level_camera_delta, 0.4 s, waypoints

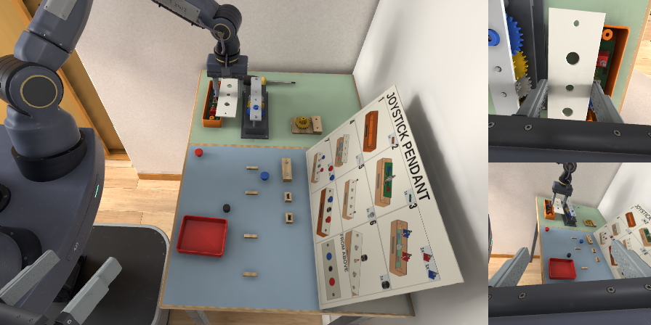R -208 402 118, 35 32 88, 89 -40 -21, 110. L -39 650 712, 0 100 0, -100 0 7, 57. Base. Camera 1524, 1 82 57, 100 -1 0

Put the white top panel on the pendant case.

R500500500500500500500 L461505511500500500490 B500500500
